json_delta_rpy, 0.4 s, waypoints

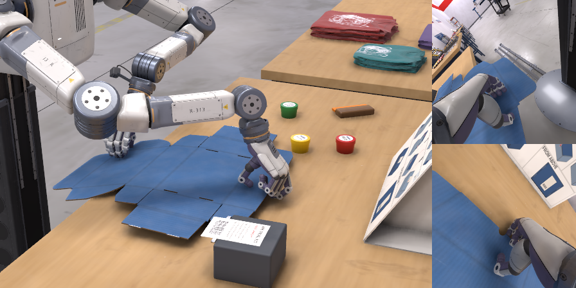R 664 -88 809, -33 -11 -94, 94 10 -34, 27, tips 16 18 106, 16 76 107, 6 44 74, -10 40 67, -21 39 60. L 235 31 800, -1 -2 -100, 16 99 -2, 52, tips 14 -13 124, 21 -80 125, 4 -80 126, -12 -81 122, -28 -83 109. Base. Camera 1137 -1439 1571, -36 84 -41, 92 39 0

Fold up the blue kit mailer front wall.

{"right": {"position": {"x": -15.5, "y": -0.1, "z": -1.1}, "rotation": {"roll": 0.0, "pitch": 0.1, "yaw": 0.0}, "grip": 0.29, "thumb": {"thumb_x": 0.0, "thumb_y": -0.3, "thumb_z": -0.2}, "index": {"index_x": -0.3, "index_y": 0.3, "index_z": -0.1}, "middle": {"middle_x": 0.0, "middle_y": 0.0, "middle_z": 0.8}, "ring": {"ring_x": 0.0, "ring_y": 0.0, "ring_z": 0.2}, "little": {"little_x": 0.1, "little_y": 0.2, "little_z": -0.5}}, "left": {"position": {"x": 1.9, "y": -0.5, "z": 18.3}, "rotation": {"roll": -0.1, "pitch": 0.1, "yaw": 0.0}, "thumb": {"thumb_x": 2.2, "thumb_y": 0.2, "thumb_z": 1.0}, "index": {"index_x": 0.0, "index_y": -0.7, "index_z": 0.0}, "middle": {"middle_x": 0.0, "middle_y": -0.1, "middle_z": 0.0}, "ring": {"ring_x": 0.0, "ring_y": -0.1, "ring_z": 0.0}, "little": {"little_x": 0.1, "little_y": -0.2, "little_z": 0.0}}}
